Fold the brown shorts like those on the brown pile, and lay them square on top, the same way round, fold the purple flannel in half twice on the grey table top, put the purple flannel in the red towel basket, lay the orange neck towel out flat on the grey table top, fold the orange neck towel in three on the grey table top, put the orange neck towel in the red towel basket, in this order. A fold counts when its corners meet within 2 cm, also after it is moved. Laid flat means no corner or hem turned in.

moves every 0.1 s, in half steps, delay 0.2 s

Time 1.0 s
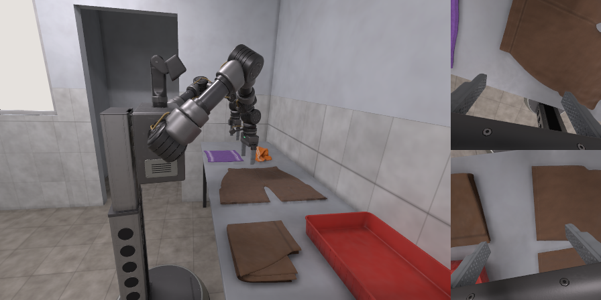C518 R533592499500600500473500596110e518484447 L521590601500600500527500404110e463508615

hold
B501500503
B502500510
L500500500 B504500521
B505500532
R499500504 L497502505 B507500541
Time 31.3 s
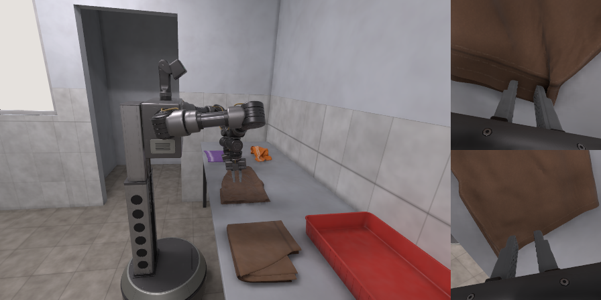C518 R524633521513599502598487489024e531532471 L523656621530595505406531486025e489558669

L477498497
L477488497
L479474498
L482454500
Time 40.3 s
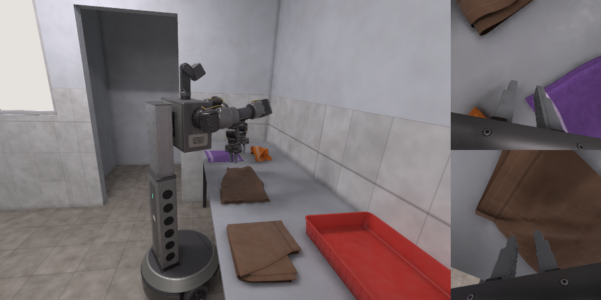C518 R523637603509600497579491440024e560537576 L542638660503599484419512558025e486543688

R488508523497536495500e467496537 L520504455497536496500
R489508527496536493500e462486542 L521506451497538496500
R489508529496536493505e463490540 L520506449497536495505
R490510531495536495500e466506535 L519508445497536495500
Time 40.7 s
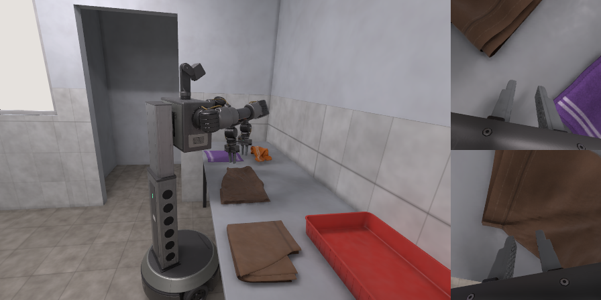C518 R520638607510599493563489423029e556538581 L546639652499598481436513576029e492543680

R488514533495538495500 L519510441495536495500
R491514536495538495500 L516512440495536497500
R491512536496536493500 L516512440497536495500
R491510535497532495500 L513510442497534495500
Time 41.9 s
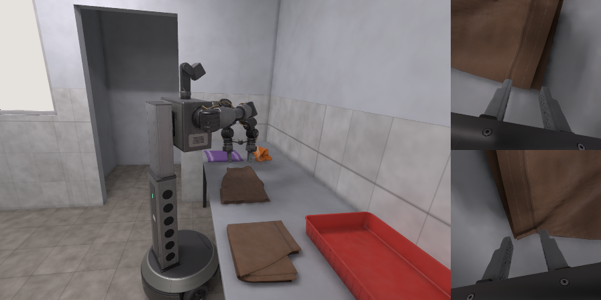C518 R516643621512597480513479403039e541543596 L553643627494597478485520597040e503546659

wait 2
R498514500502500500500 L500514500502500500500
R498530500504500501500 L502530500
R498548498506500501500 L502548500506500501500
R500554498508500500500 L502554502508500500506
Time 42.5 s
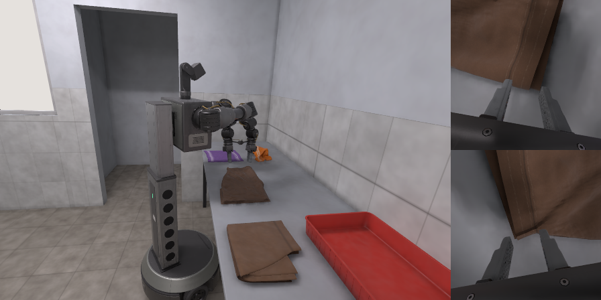C518 R516644621511597481513479403039e541544596 L553644627494598479485520597040e503546658

R498550500508500500500 L500550502509500502500e506546470
R498540500506500501500 L500538502506500501500e500544482
R498530502504498501500 L498530500e502536487
R498522500 L498522500
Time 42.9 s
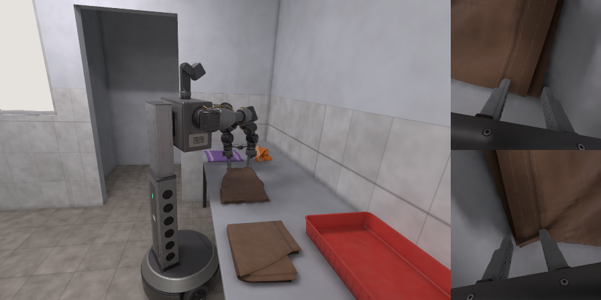C518 R516653621511598485514484402039e542551595 L553653627493598483485516598046e504554654

R500514500 L500514500
L500508500502500500500
hold
hold
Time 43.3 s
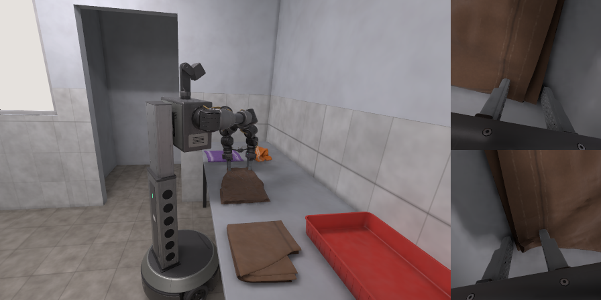C518 R516658621511599487514486402039e542554595 L553658627493599484485515598046e504559652

hold
R500502498500500500494 L502502500500500500490
R501504496500500500487 L502502498500500500490
R501504494 L501502496500500500490
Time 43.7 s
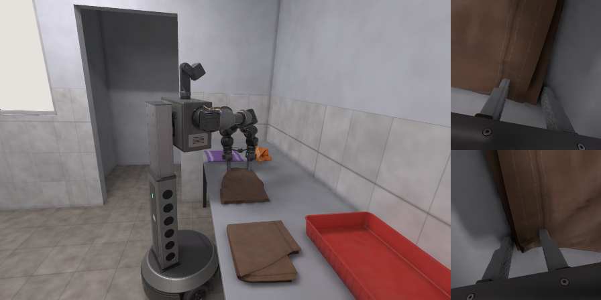C518 R516658621511599487514486402039e542555594 L553658627493599485485514598046e504559651

R501504494500500500490 L501504496500500500490
R501504494500500500492 L503504493500500500490
R501504494500500500490 L503504493500500500490
R501504494 L501504494500500500490
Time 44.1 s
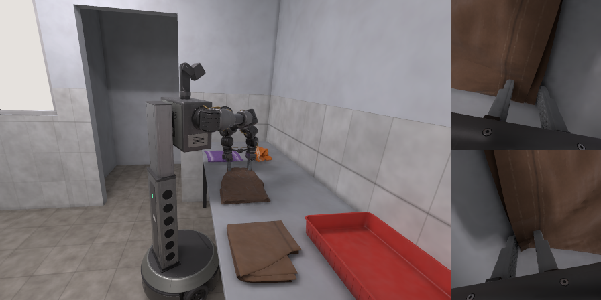C518 R516658620511599488514486402020e543555594 L553659626493599484485514598028e504559651

R501506494500500500492 L501504494500500500490
R501506494 L501506496502500502491
R501508494498500502495 L501506496502500502492
R501508494498502502495 L503508495502500500494
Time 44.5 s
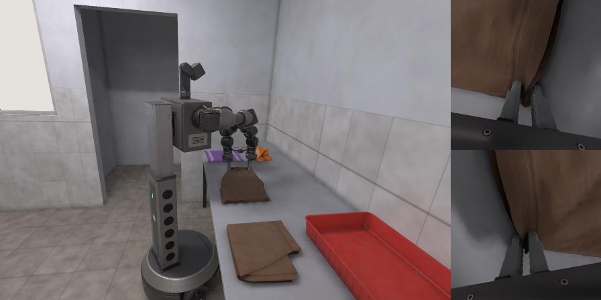C518 R516658619511599488514486402010e543555594 L553658625494599484485515598012e504559650

R499510494 L503510495500500500495
hold
R497510496
R497510496500500502490
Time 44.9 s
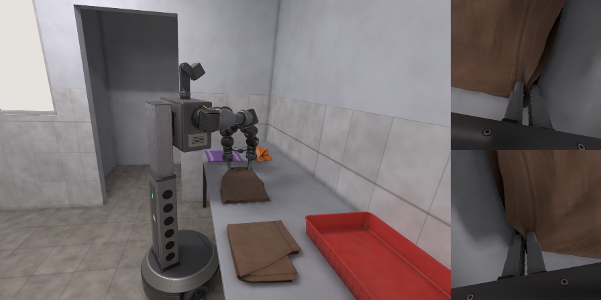C518 R517658619511599487514486402005e544555593 L554658624493599485485514598009e505559649

hold
hold
hold
R497504496 L501504496
R497496495501500504500 L503496495502500500500
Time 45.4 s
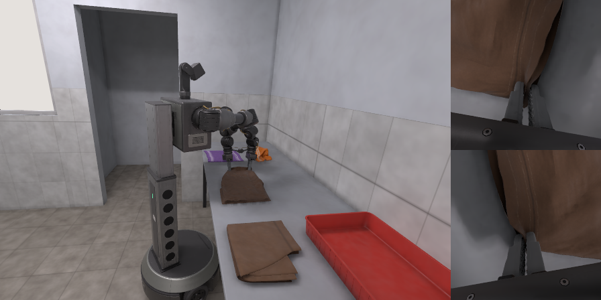C518 R517658619512599488514486402005e544555593 L554658624493599485485514598009e505559649

R498480492503500504500e513480491 L502480491504500501500
R498462490505500503500e516462489 L502464489506500501500
R500446488507500503500 L502448487508500500500
R499436486507500503500 L502436487508500500500
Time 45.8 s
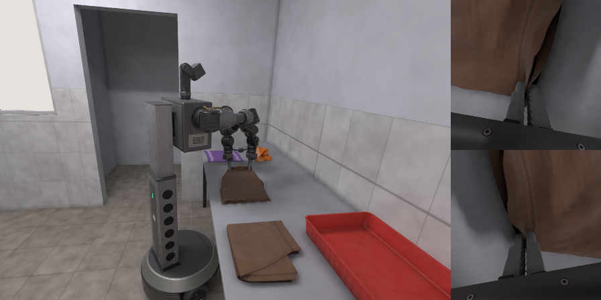C518 R517656618511599489514488402004e545553592 L554656623493599486485512598006e505558648

R499434484507498503500 L501432485508500500500
R501436485508498500500 L501430485508500500500
R501438485508500500500 L503430483508502500500
R501438485509500502500 L501432485508502500500
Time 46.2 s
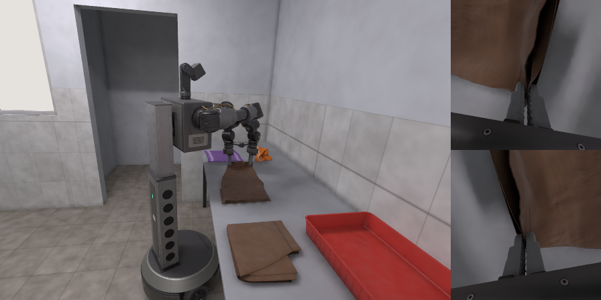C518 R517644615510599494515493401004e550544588 L554644621492599491484507599006e506549647

R499444484507500503500 L499438486506500501500
R499452486504500501500 L500446488506500501500
R500466492504500501500 L500460490506500501500
R499478496 L501474494
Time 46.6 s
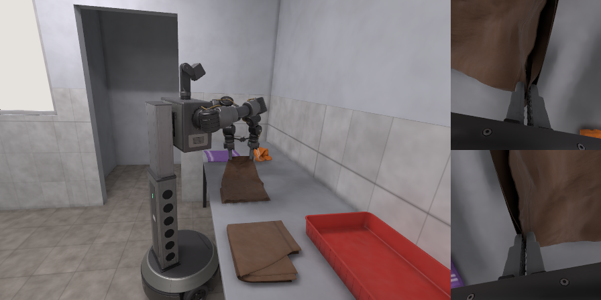C518 R517632612509600500515498401004e554534583 L554632618492600496485502599006e506540644

R500490498 L500488498
hold
L500498500
hold
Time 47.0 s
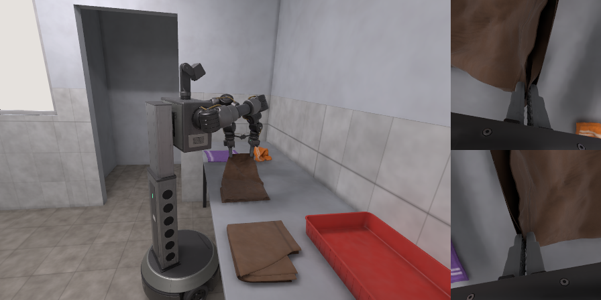C518 R517628611509600501515500401004e555530581 L554627617491600499485500599006e506536641

hold
hold
R498494500 L500492502
R498484500 L498482502
R498468502500498500500 L499466506500498500500
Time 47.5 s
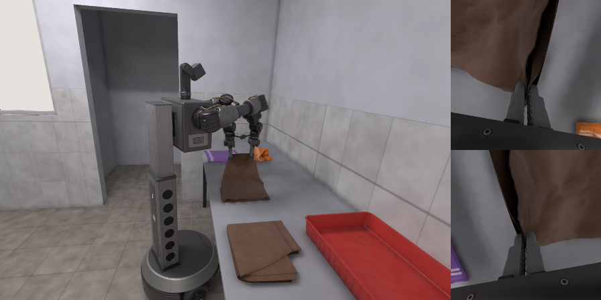C518 R517628611509600501515500401004e555530581 L554627617491600499485500599006e506536641

R498454502500496500500 L499450506500496500500
R499440504500494500500 L500434510500494500500
R499432504500494500500e493436483 L498426511500494500500
R499428504500494500500e482416481 L498422513500494500500e486438501
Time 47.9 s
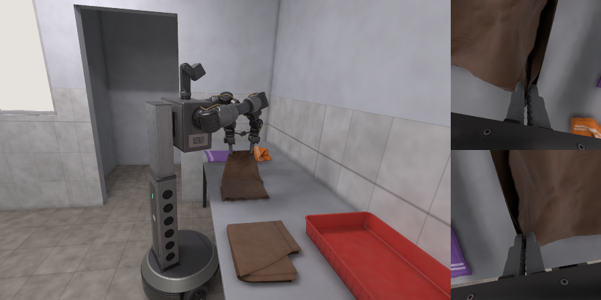C518 R517622612509600501516500401004e554526580 L554620618491600498483500599006e505532642

R496426503500494500500e477412476 L498420511500494500500e485434497
R496428501500494502500e482426473 L496420511500494500500e482440493
R496428501500492502500 L496422511500492500500e481442496
R498428502500492502500 L498422513500492500500e480440490
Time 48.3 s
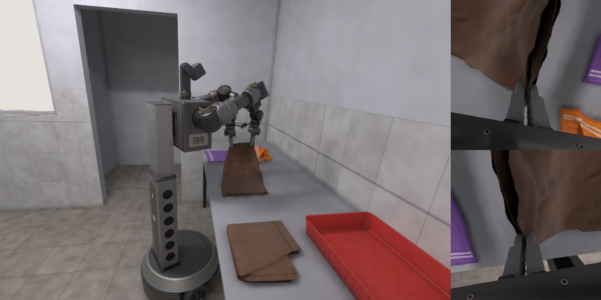C518 R517608612509600502520500402004e551512576 L554605620491600498480500598006e502521643

R500428502498492500500 L498422513500490500500
R498428502498490500500 L496420513500490500500
R498426500500490500500 L495420513500490500500
R498426500500490500500 L495422513500492500500e476446480
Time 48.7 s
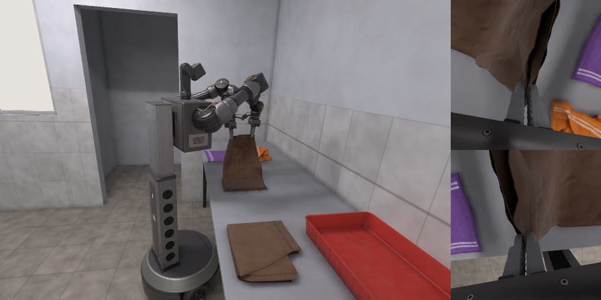C518 R517594613509600502526500403004e549501570 L553590622491600497474500597006e499510642

R498428500500492500500 L496424511500492500500
R498436500500492502500 L496430509500492500500
R498444500500492502500 L495450507500494500500
R498466500 L499474506
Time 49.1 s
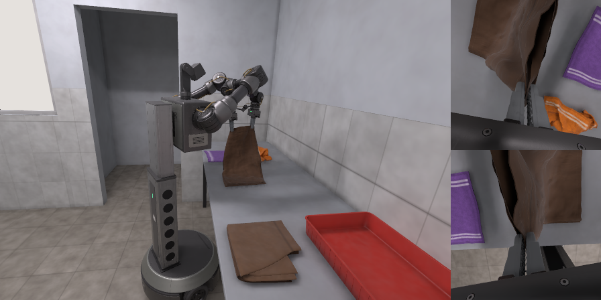C518 R517580613509600503532500405004e546492564 L552575624492600497469500595006e494500639

hold
hold
hold
hold
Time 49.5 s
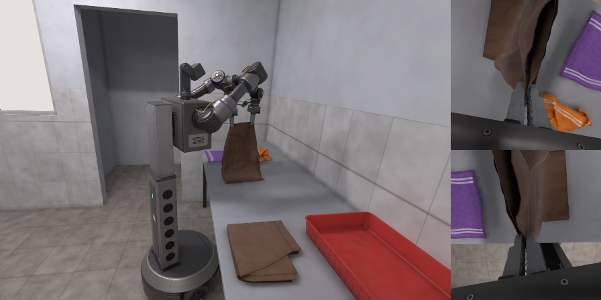C518 R517574613508600503534500406004e545488561 L552571625492600497467500594006e492497637

hold
hold
hold
hold
hold
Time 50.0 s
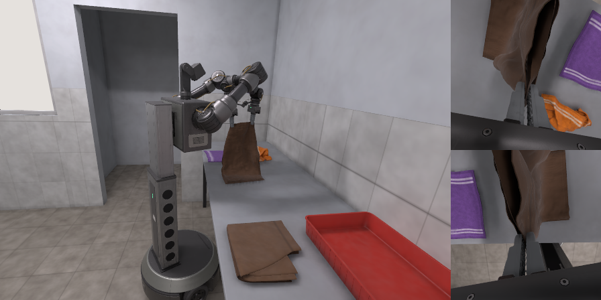C518 R517574613508600503534500406004e545488561 L552571625492600497467500594006e492497637

hold
R498494498 L498494500
R500486498e498482500 L500486500e500486500
R500472500e498470500 L500472500e500472500
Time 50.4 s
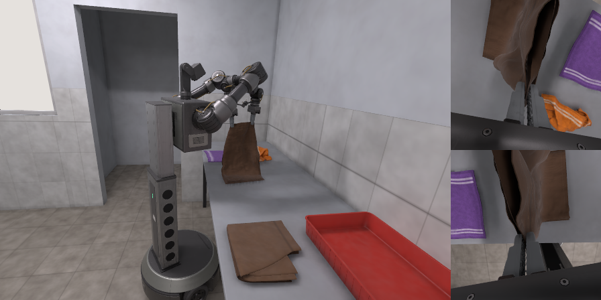C518 R517574613508600503534500406004e545488561 L552571625492600497467500594006e492497637

R498460500e498458502 L500460500e502460500
R498450500e498454500 L498450500e500454498
R498442500e497448496 L500442500e499450494
R500444498e497448496 L500442500e498448492
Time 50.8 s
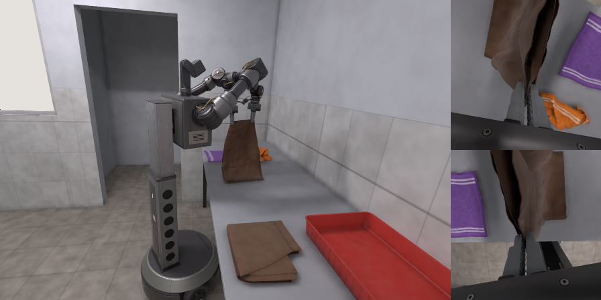C518 R517568613508600503534500406004e544483561 L552565625491600497467500594006e492493637

R500448498e498450498 L500448498e499450496
R500452498e500454500 L500452498e500452500
R498454500e500454502 L500452500e500454500
R498452500e500454502 L500450502e500452498
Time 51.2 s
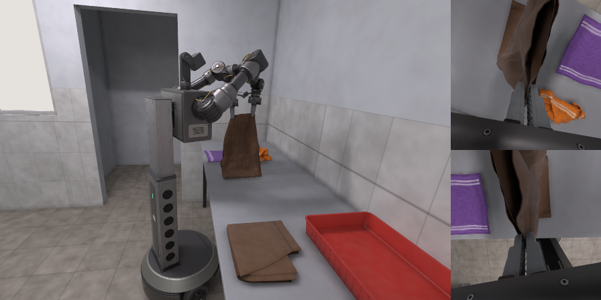C518 R517557613508600503534500406004e544473560 L552554625492600497467500594006e492483636

R498452500e498452502 L500450500e500452498
R498452498e500452500 L500452500e500452498
R498454498e500454500 L500452498e500454500
R500454498e500454502 L500454500e500454500
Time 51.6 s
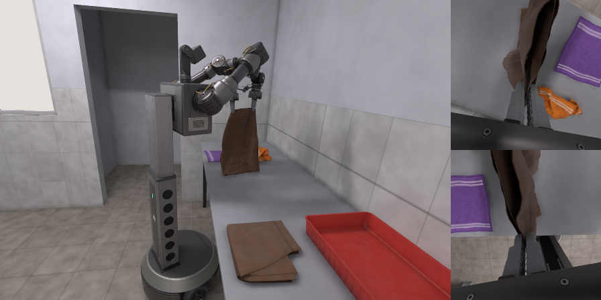C518 R517548613508600503534500406004e544463560 L552545625491600497467500594006e492474636

R500452500e500454502 L500452500e500452500
R500452500e500454502 L500454502e500452500
R498454500e500454502 L498454500e500454500
R498454500e498454502 L498452500e500454500
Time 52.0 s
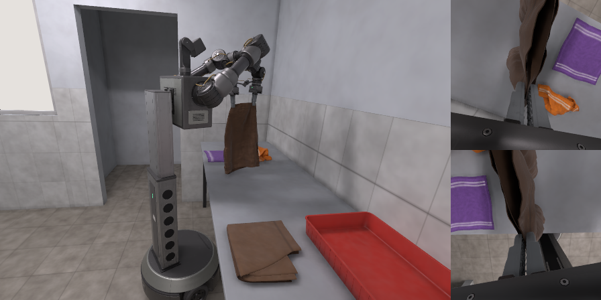C518 R517539613508600503534500406004e544454560 L552536625491600497467500594006e492465636

R498458498e500456502 L500456498e500456502
R498468498e503462505 L500466500e503460505
R500482498e503478505 L500482500e504476507
R500492500
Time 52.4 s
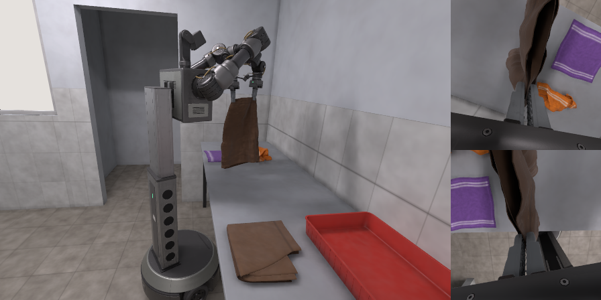C518 R517531613508600503534500406004e544445560 L552528625492600497467500594006e492456636

hold
hold
hold
hold
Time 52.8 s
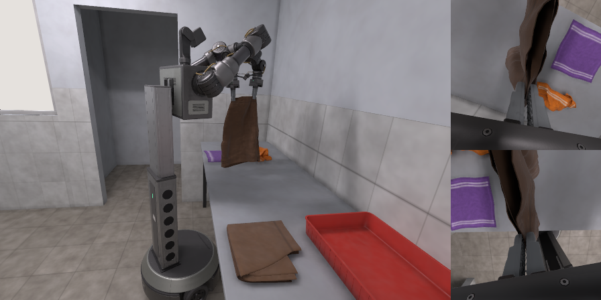C518 R517530613508600503534500406004e544443561 L552527625491600497467500594006e492453637

hold
R498498500
hold
hold
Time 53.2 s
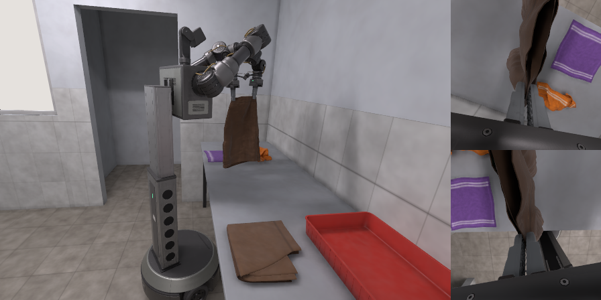C518 R517529613508600503534500406004e544443561 L552526625492600497467500594006e492453637

hold
hold
hold
hold
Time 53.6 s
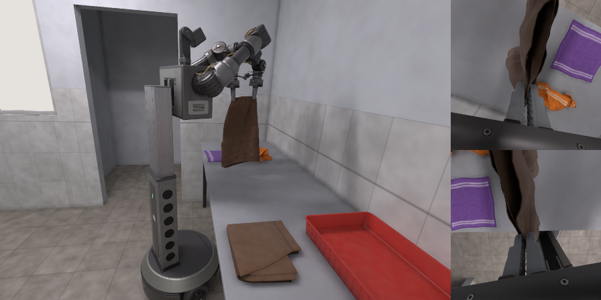C518 R517529613508600503534500406004e544443561 L552526625492600497467500594006e492453637

hold
hold
hold
hold
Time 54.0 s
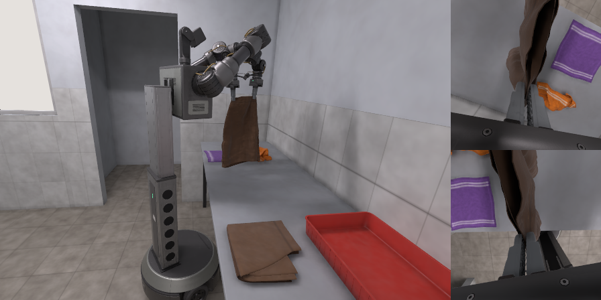C518 R517529613508600503534500406004e544443561 L552526625492600497467500594006e492453637

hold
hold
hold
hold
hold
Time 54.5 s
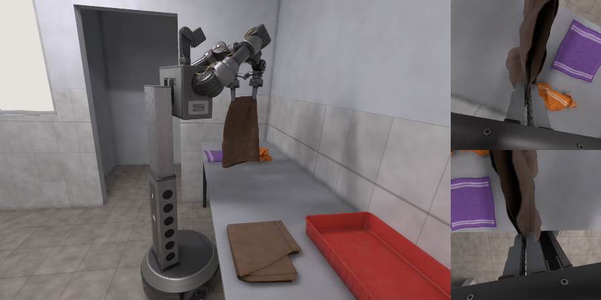C518 R517529613508600503534500406004e544443561 L552526625492600497467500594006e492453637

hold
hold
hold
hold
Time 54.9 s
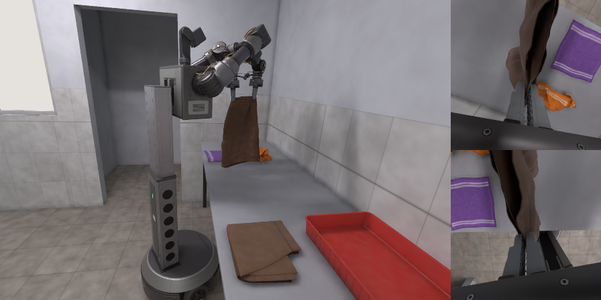C518 R517529613508600503534500406004e544443561 L552526625492600497467500594006e492453637

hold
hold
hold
R500498498500496500500 L499498504500496500500
R500498498500492500500 L496496509502490500500
